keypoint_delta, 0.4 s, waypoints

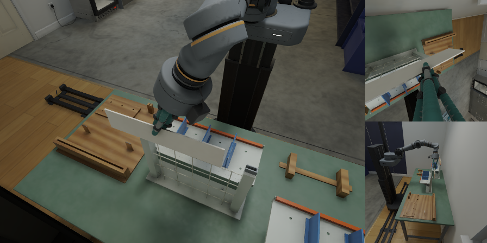R -74 409 338, -39 91 15, -92 -38 -12, 8. Base. Camera 768, -2 75 66, 100 3 0

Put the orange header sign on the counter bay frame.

R543491497494497503508503504 B500500500
